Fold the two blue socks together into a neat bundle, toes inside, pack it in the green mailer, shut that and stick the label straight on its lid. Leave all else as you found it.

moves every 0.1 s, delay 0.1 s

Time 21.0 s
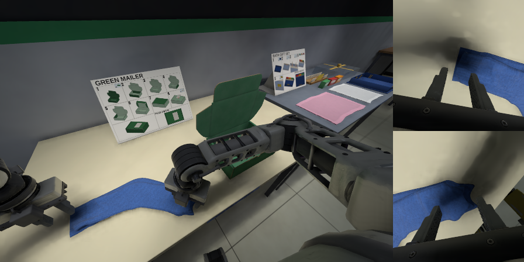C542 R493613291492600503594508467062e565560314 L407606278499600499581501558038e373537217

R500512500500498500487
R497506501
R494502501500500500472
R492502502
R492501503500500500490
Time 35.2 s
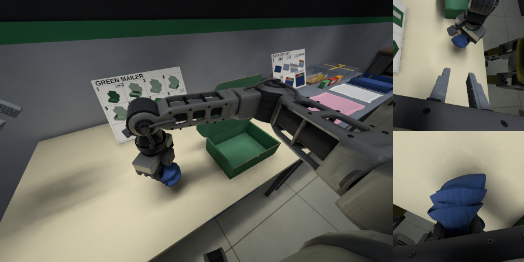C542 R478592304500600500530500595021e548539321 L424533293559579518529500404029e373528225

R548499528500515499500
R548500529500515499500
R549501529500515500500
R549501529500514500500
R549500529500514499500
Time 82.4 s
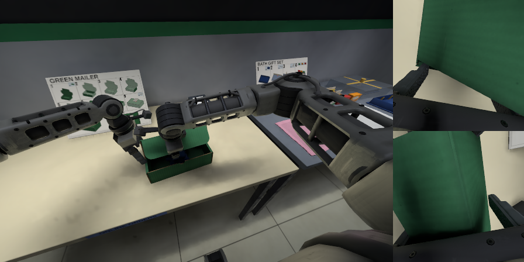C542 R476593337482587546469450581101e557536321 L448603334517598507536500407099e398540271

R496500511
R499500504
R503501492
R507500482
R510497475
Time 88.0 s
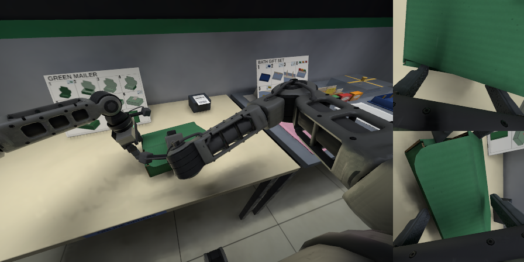C542 R480592327473569567474428564106e559539321 L448600334516598507536501407099e398539271

R502498496485500494504
R502498496485500493500
R501498496485500494500
R500499498491500497500
R500500500497500499500
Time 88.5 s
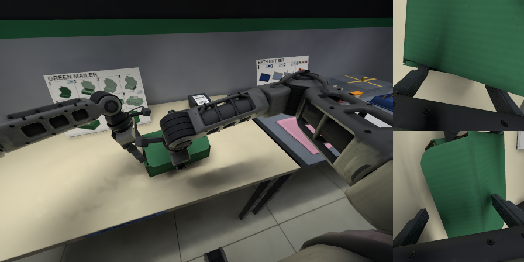C542 R481591325481587545467451581110e560535321 L448600334516598507536501407099e398539271

hold
hold
R499493502e500491501
R498487504499499499500e500488501
R497489508
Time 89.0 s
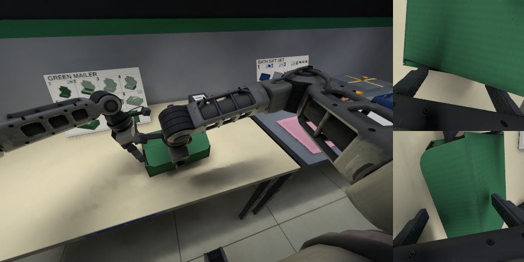C542 R481588325482588544466452581110e560533321 L448600334516598507536501407099e398539271

R495497512500500500500
R495503512
R495507512
R495508513
R494507515500500500493
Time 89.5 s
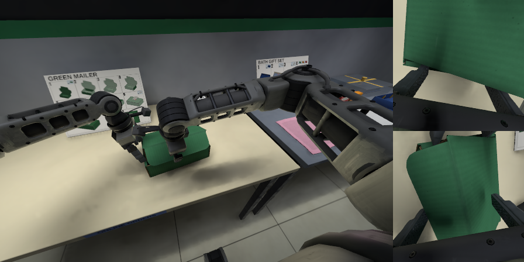C542 R479589331482588543465453581110e559532321 L448600334516598507536501407099e398539271

R493506516
R493506517501500500479
R493505516502500501500
R494508515501500501490
R494507515501500500490
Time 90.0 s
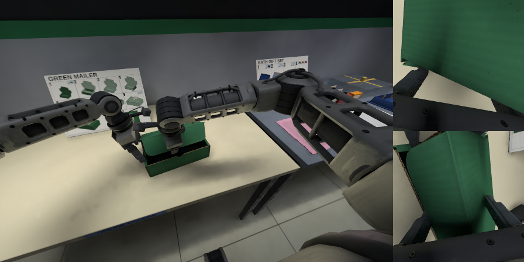C542 R475590340480586546466450580083e557534321 L448600334516598507537501407099e398539271

R496511511499500499490
R498510507498500499490
R500510501496500498492
hold
R501506499
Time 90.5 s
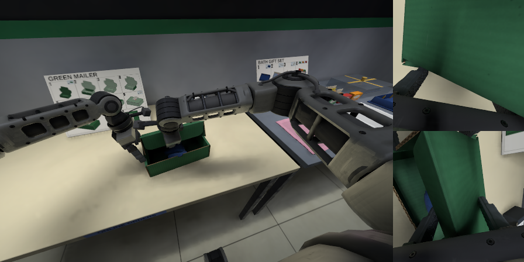C542 R473592344479585548467447578068e556535321 L448600334516598507537501407099e398539271

R501505499497500499500
R502504498498500499500
R502503497499500500497
R503503496
R503504495498500499496
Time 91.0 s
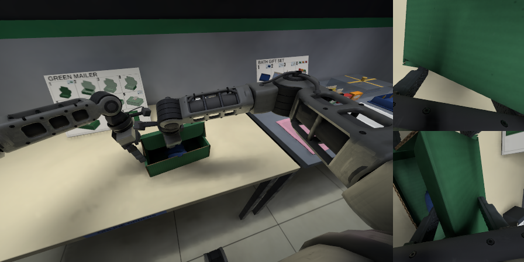C542 R473592343479585549467447578066e556535321 L448600334516598507537501407099e398539271

R503504495499500499500
R504504494500500500494
R504504492502500500500
R503503492503500501492
R503503492505499502500
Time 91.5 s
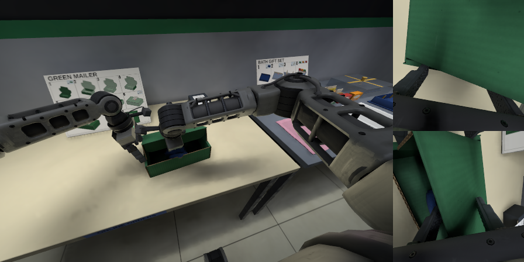C542 R475593341478583552468444576052e557536321 L448600334517598507535500406099e398539271

R503503492506499502492
R503503492507500502500e501500500
R503503492507500503494
R502503492507499503500
R502503493506499502493
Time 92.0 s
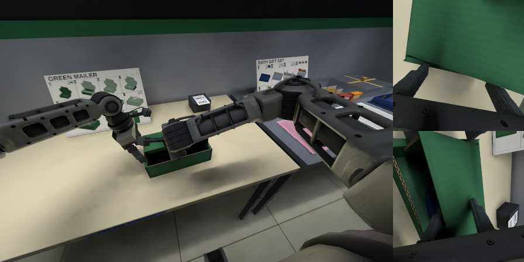C542 R476594337474574562471432568041e559538321 L448600334517598506535500406099e398539271

R502503493506500502500
R502503493506500503500
hold
R501501498501499500500
hold
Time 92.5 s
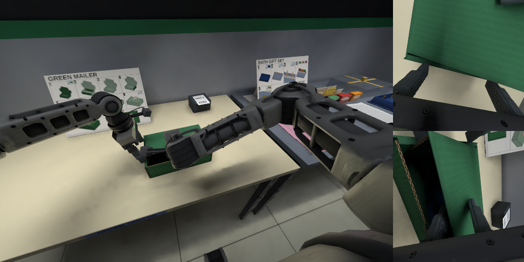C542 R477595335471566569474425561035e559541320 L448601334517598506536499407099e398540271

hold
hold
hold
R501502499493503497503
R502503498486506495508
R502502497483506494500
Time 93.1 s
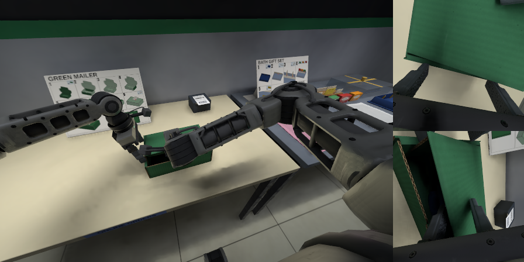C542 R477595335474572565474430567043e559540321 L448601334517598506536499407099e398540271

R502502496482504493508
R503503495481502492500
R502502495481501493514
R503502493482500494500
R503501491485500495514
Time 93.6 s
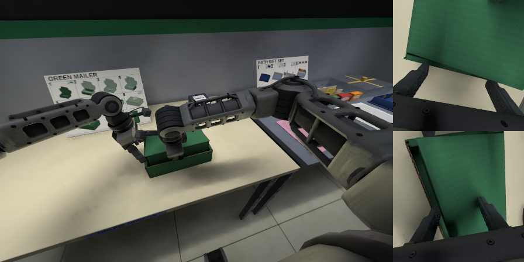C542 R479596332488592538471460587067e557538321 L448601334517598506536499407099e398540271

R503504491490500497500
R502506492494500498500
R502512494
R501516496
R501516498e500504500
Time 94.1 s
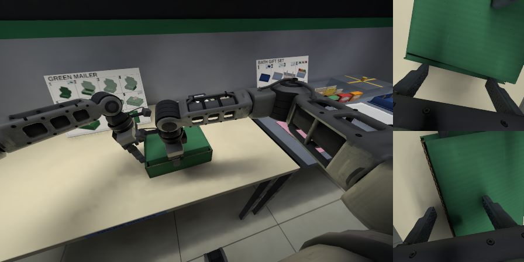C542 R480599328492596525470474591080e556539321 L448601334517598506536499407099e398540271

R500513499
R500508500
R499503499499500500500 L498505499
R495501495 L494505495
R491501491 L490505490
